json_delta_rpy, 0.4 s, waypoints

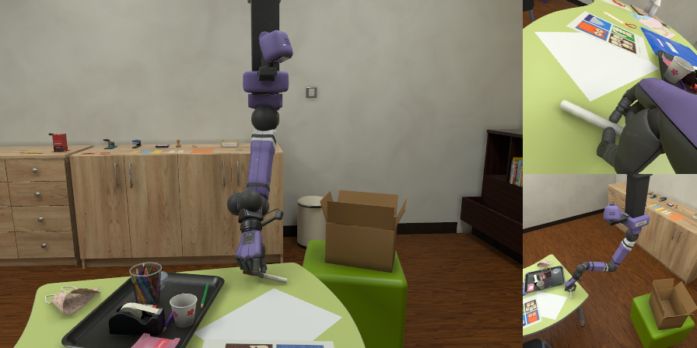R 595 -41 669, 9 25 -96, 96 -29 1, 0, tips 18 38 104, 19 59 104, 7 33 70, -8 29 64, -17 31 57. Base. Camera 1642 -82 1187, -98 4 -20, 4 100 -1

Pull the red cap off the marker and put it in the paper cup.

{"arm": {"position": {"x": 1.0, "y": -0.2, "z": -6.1}, "rotation": {"roll": 0.0, "pitch": 0.4, "yaw": 0.6}, "thumb": {"thumb_x": 0.2, "thumb_y": 3.5, "thumb_z": -2.5}, "index": {"index_x": 0.0, "index_y": -2.5, "index_z": -0.5}, "middle": {"middle_x": 0.0, "middle_y": 0.0, "middle_z": 3.6}, "ring": {"ring_x": -0.7, "ring_y": 1.0, "ring_z": 0.4}, "little": {"little_x": 1.0, "little_y": 0.0, "little_z": 2.9}}, "base": {"forward": 0.0, "left": 0.2, "turn_left": 0.0}}
